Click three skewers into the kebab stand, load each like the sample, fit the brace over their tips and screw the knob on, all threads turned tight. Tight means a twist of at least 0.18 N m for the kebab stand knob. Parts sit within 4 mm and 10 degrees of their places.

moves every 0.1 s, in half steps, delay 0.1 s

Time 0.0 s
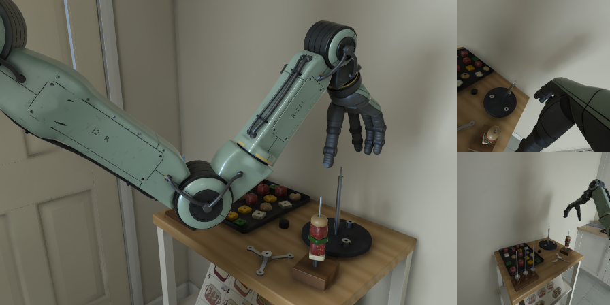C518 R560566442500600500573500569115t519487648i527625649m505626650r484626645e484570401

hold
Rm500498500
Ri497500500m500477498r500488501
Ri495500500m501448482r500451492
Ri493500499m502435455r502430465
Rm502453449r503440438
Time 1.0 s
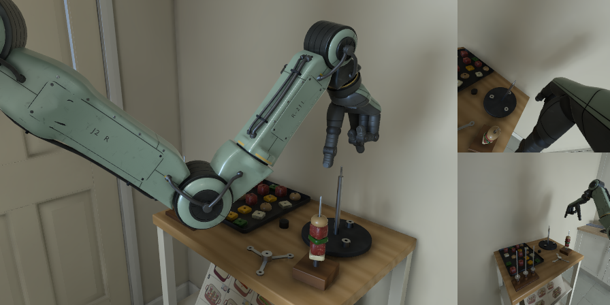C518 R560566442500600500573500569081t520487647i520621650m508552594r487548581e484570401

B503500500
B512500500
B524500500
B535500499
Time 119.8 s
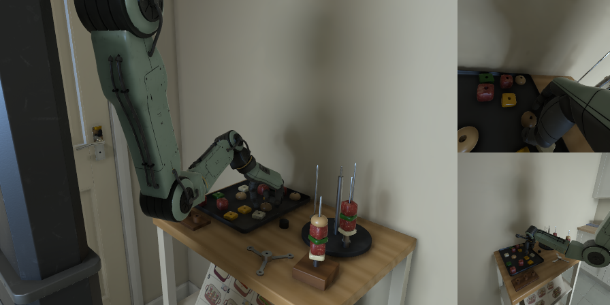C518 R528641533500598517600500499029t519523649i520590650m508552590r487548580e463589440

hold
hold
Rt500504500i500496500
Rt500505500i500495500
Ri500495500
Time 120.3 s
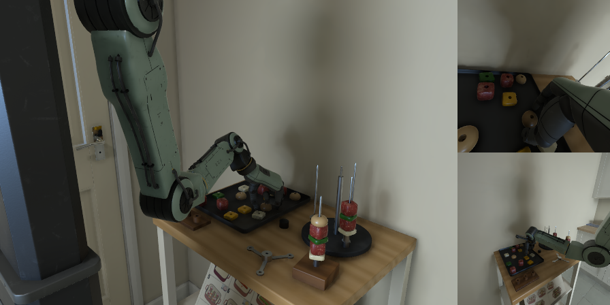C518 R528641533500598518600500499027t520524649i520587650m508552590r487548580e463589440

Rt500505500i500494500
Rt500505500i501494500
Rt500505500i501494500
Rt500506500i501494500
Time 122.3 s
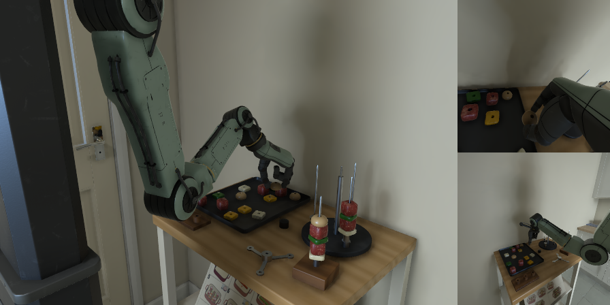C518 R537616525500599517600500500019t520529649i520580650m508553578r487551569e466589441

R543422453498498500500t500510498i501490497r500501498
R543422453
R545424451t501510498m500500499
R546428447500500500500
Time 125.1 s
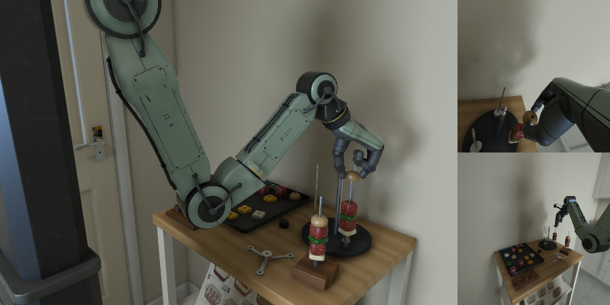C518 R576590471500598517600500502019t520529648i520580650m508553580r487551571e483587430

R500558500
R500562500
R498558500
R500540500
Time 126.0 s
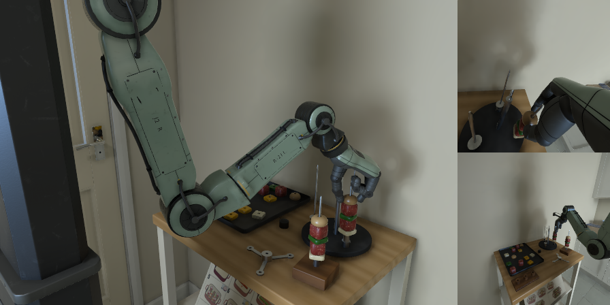C518 R576605471500598518600500502020t520528649i520581651m508553580r487550571e475590427

Rt501500500i500500501r500501499
Rt500499500i500501500
hold
Rt500499500i500501499
Rt500499500i500501500
Rt500495500i499505500r500500501
Rt500495500i500506500m500500503r500498504
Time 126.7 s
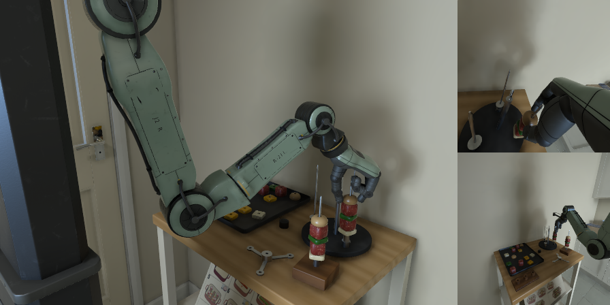C518 R576606471500598518600500502023t520527649i520583650m508553580r487551571e475590427

Rr500499506
Rt500499500i500503500m499500507r500499506
Rm499499506r500499505
Rt500501500m500499505
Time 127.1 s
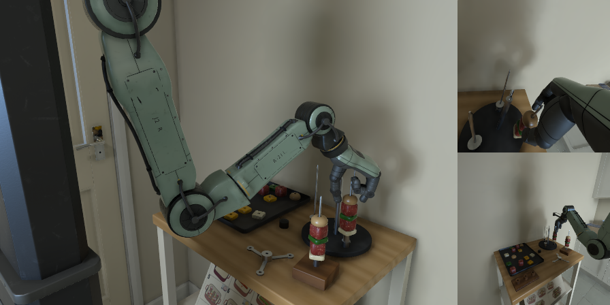C518 R576606471500598518600500502030t520522648i520588650m508553586r487549577e475590427

R499492489m500500502
R497478468m500500501
R479474460500498500500
R443478465
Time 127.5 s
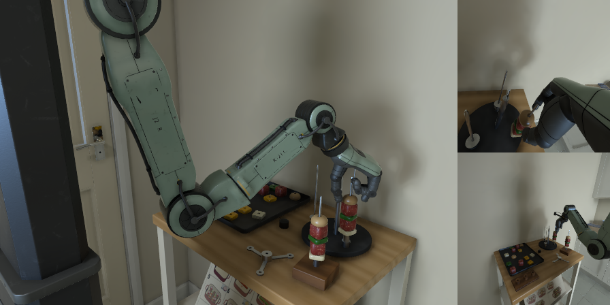C518 R575602466500598518600500502029t520523648i520589650m508552589r487548579e474590426

R414488483500496500500
R402498507500492500500
R405506536500490502500
R419512562498486501500
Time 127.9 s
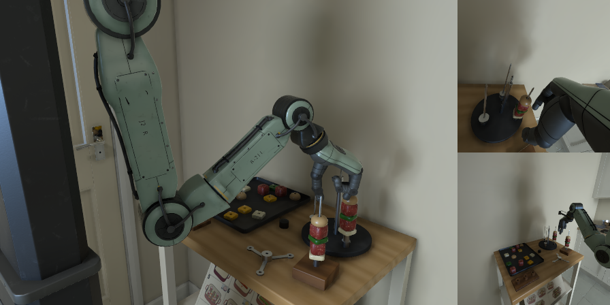C518 R556600465500598518600499506029t520523648i520589650m508552589r487548579e458592421

R431518580498484501500
R441520588498482501500
R448518594498482501500
R455518598500482502500
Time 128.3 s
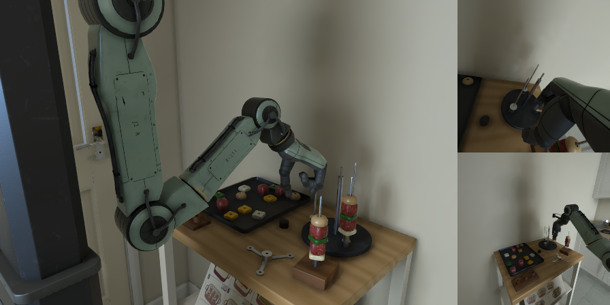C518 R541604482498599515598499518029t520523648i520589650m508552589r487548579e455592420

R459518601500482500500
R461520600500482500500
R461520600500482500500
R462520602500482500500
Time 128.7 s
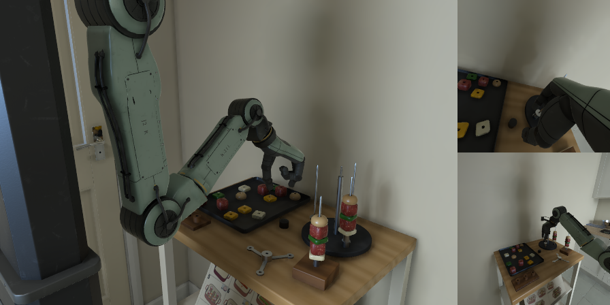C518 R532608504496599513595500531029t520523648i520589650m508552589r487548579e459592425

R465522601500482500500
R465524601500482502500
R469524601502484500500
R471524602502486500500
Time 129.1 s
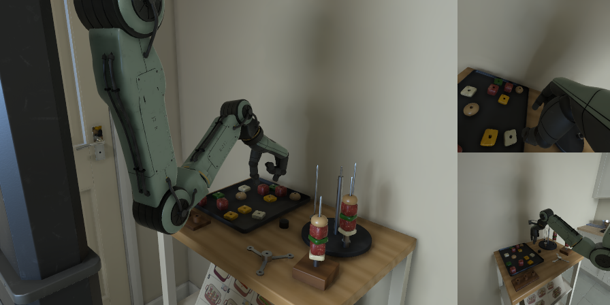C518 R524613526495599511590500544029t520523648i520589650m508552589r487548579e463590436

R471524602504486501500
R473526602504486501500
R475528601504486501500
R477528601504488501500
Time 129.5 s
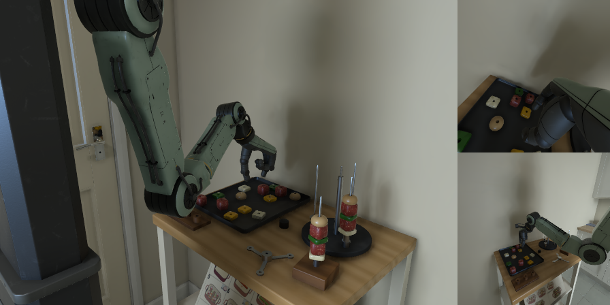C518 R518619548493599511585500553029t520523648i520589650m508552589r487548579e466587449

R478530598504488501500
R479532592504488501500
R483536570504492501500
R489538543504496501500
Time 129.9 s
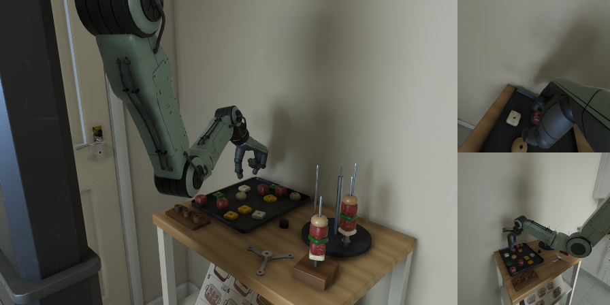C518 R513626569491599511580501560029t520523648i520589650m508552589r487548579e468582461

R496530517504498501500
R499514504
hold
hold
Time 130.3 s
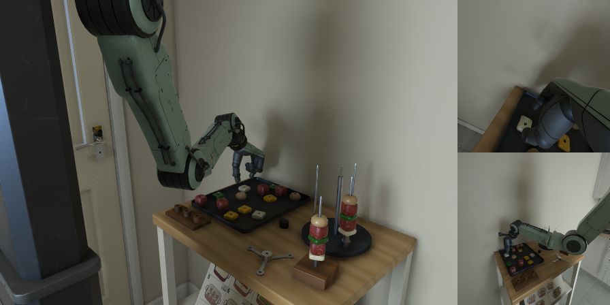C518 R512631573490599512579500561029t520523648i520589650m508552589r487548579e468581463

hold
hold
R502520500500498500500
R501540502500496500500
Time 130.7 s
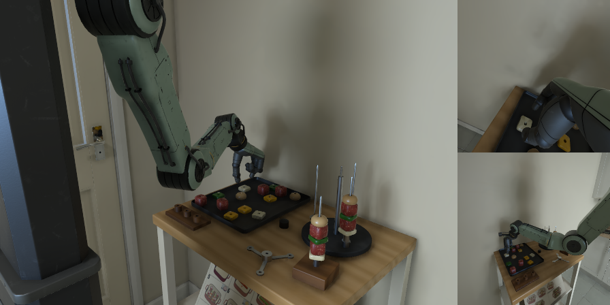C518 R512632573490599513579500561029t520523648i520589650m508552589r487548579e469581462

R502546500
R502540500
R500524500
hold
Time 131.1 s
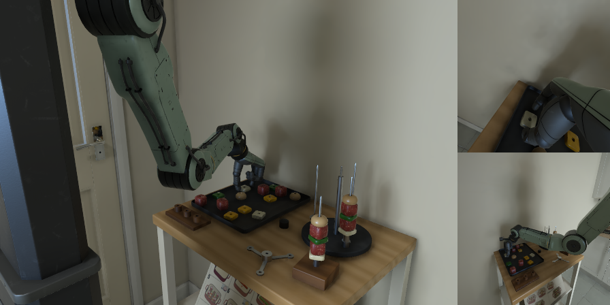C518 R512641573490599512578500563029t519523648i520589650m508552589r487548579e469581463

hold
Rt500503500i500497500
Rt500504500i500495500
hold
Rt500504500i500495500
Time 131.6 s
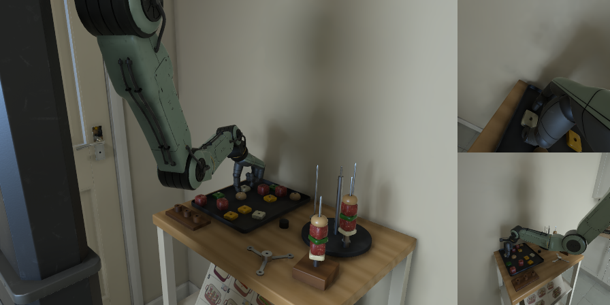C518 R512641573490599512578500563026t520525649i520586650m508552589r487548579e469581463

Rt500504500i500495500
Rt500504500i500495500
Rt500505500i501494500
Rt500505500i501494500
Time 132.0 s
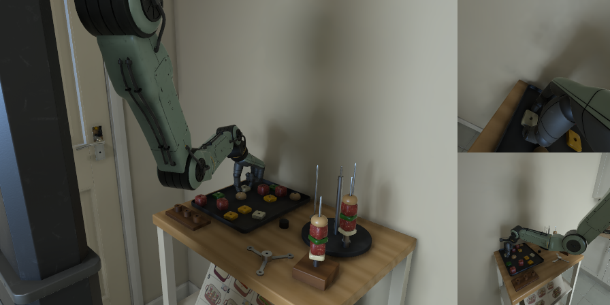C518 R512641573490599512578500563021t520527649i520581650m508552589r487548579e469581463

Rt500501500i500499500
R500506500t500504499i500496499
Rt500508498i500492498m500500497r500501497
Rt501512498i501489497m500500496r500500496
hold
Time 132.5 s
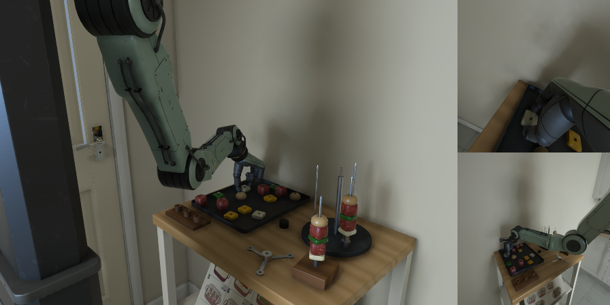C518 R512641573490599512578500563018t520528649i520578650m508552587r487549577e469581463

Rt501512498m500500496r500500497
Rm500500496r500500497
Rm500500496r500500497
Rm500500496r500501497
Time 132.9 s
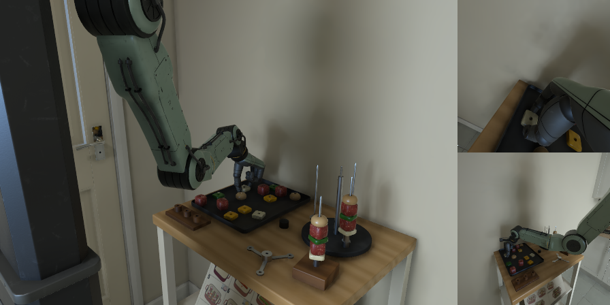C518 R512641573490599512578500563018t520528649i520578650m508552582r487548573e469581463

R500492498m500500496r500501497
R500468498
R507442489500504498500m500501497r500501497
R517430471500512498500i501491498
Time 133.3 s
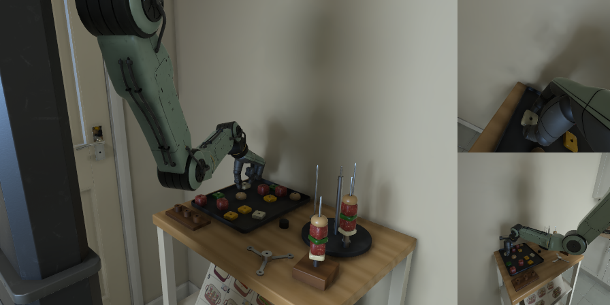C518 R513634572491599513579500562018t520529649i520578650m508553578r487550570e468582462

R528430451498520500500t500509498i501492498m500501498r500501498
R538432437498528501500t500510498i501491498r500502499
R542438428498530501500t501511498i502490498
R546442423498532500500
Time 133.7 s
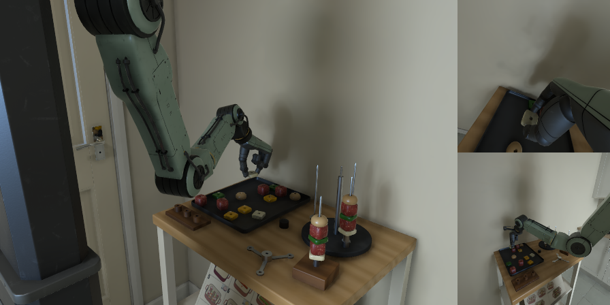C518 R521619559493599514589500546018t519529649i520578650m508554576r487552568e468584456

R546446421498532500500
R546446421498532500500i501490497
R547448419498532500500
R547450419498532501500
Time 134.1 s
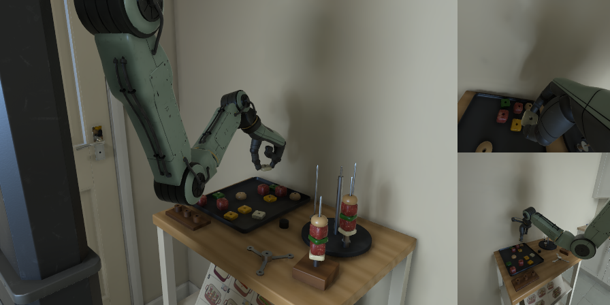C518 R531607542497599516597499523018t520529649i521578650m508554576r487552568e469586451

R547450417498532501500
R547452417498530500500
R547452417498530500500
R547452417498532500500
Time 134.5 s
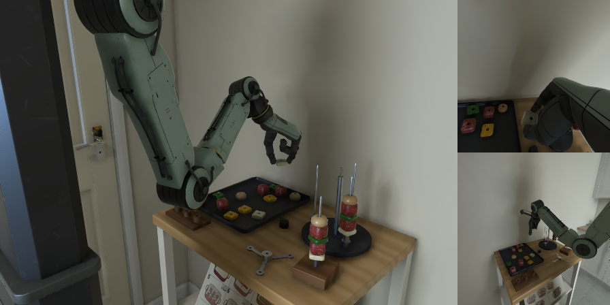C518 R541597523500599516600500500018t520529649i521578650m508554576r487552568e472586448

R547452417498532500500
R547454417498532500500
R550458415498532501500
R550462415498532501500
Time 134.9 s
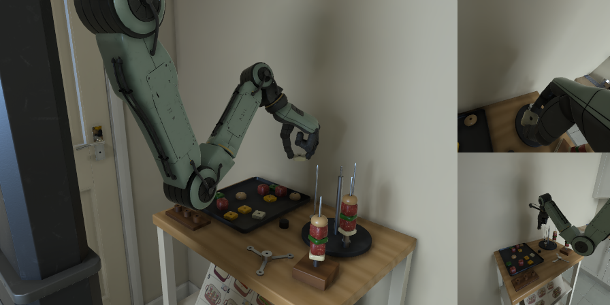C518 R552587505504599516597500475018t520529649i521578650m508554576r487552568e477585447

R541478428498526500500
R528502451498518500500
R514512475498510500500
R504508493t501510498i501492498
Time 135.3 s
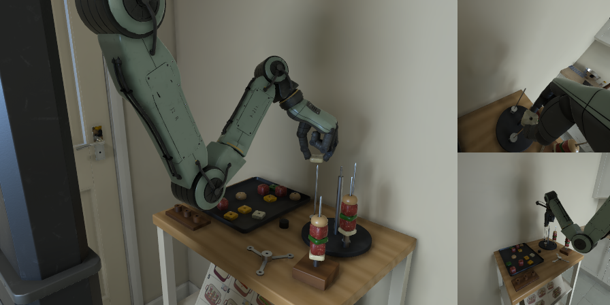C518 R559585493506599515593500462018t520529649i521578650m508554576r487552568e480585446

Rt502509498i501493498
R500500500t501505499i500496499m500500501r500499501
Rm500500502r500499502
Rm500499503r500499503
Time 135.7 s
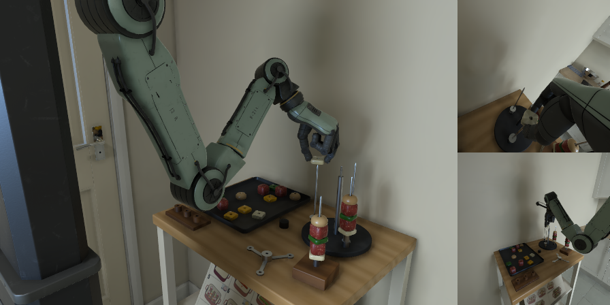C518 R559586493506599514592500462019t520529649i520579650m508554577r487551569e480585446

Rm500499503r500499502
hold
hold
R500510498
R501520496500502500500
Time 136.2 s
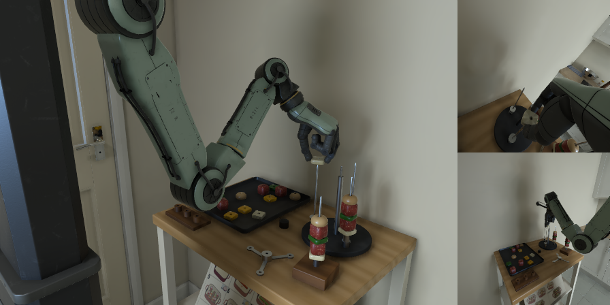C518 R559586493506599514592500462018t520529649i520579650m508552579r487550571e479585445

R499528496502504500500
R499534498504506499500
R498544500505510497500
R498550500507514496500
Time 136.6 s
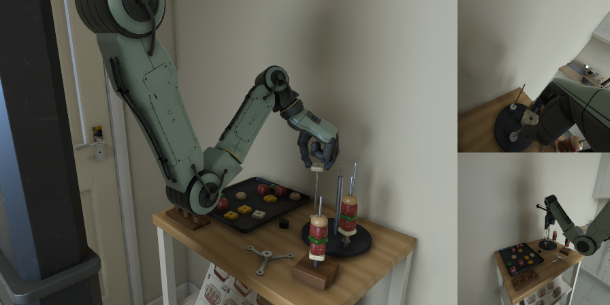C518 R559593493507598516591500458018t520529649i520579650m508553579r487550571e475587442

R499554498510516494500
R497554497510516494500
R497554497507516496500
R498554500507516496500
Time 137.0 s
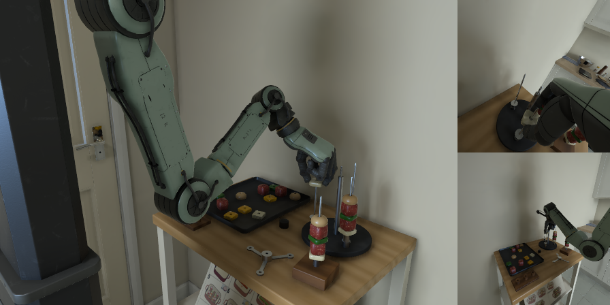C518 R558605492513597521585500448018t520529649i520579650m508553579r487550571e470589436

R500556500505514497500
R500554500500514498500
R498554500500516500500
R498552501500516500500
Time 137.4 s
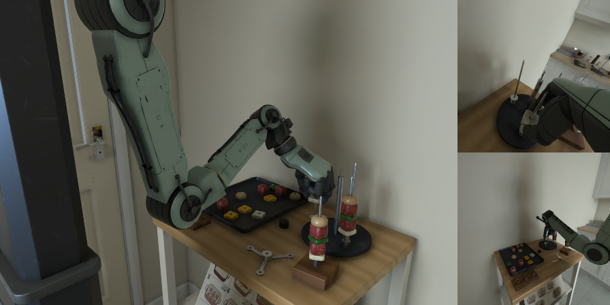C518 R558617492517596521578500438018t520529649i520579650m508553579r487550571e468590435

R500550502500514500500
R500544500500512500500t500503499i501495499m500500501r500500501
R500528500500508500500
Rt500504499
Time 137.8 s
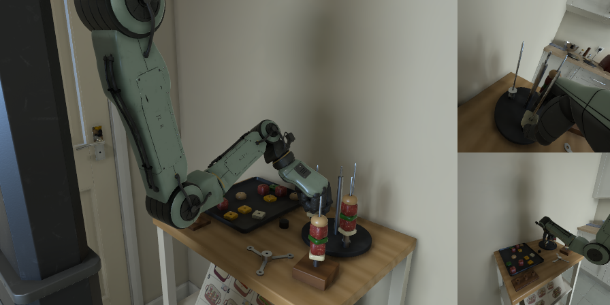C518 R558627492519596520571500430017t521530648i521578650m508552580r487550571e468590435

Rt499506499i500494499m500501500
Rt500507499i501493498m500501499r500500498
R502500500500500500500t500508499i501492498m500501498r500501497
Rm500501497
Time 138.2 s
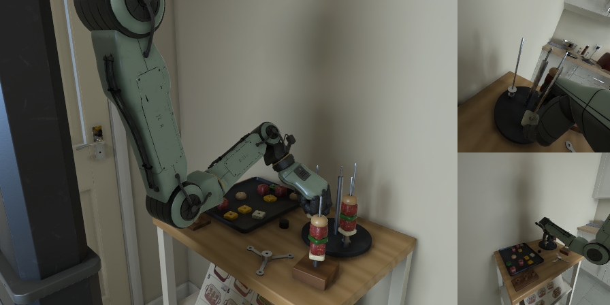C518 R558627492520596520571500430017t520529648i521578650m508553579r487550571e468590435

R500502500r500501498
Rm500500498
R500500500500500500500
hold
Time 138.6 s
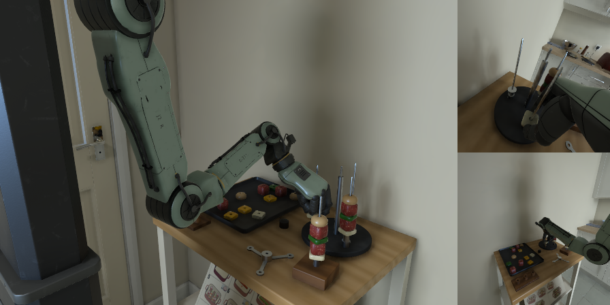C518 R558627492520596520571500429017t520529648i521578650m508554576r487552568e468590435

hold
hold
R500500500
hold
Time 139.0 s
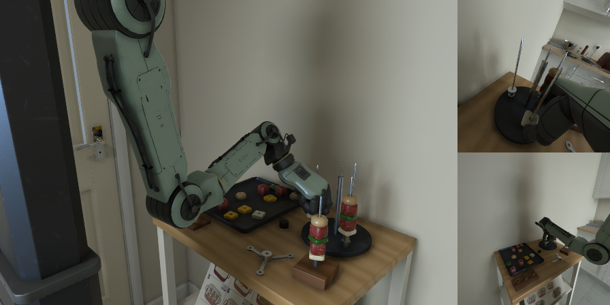C518 R558627492520596520571501429017t520529648i521578650m508554576r487552568e468590435

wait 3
Rt500505499i500496499
Rt500501500i500499500
Rt500499500i500501500
hold
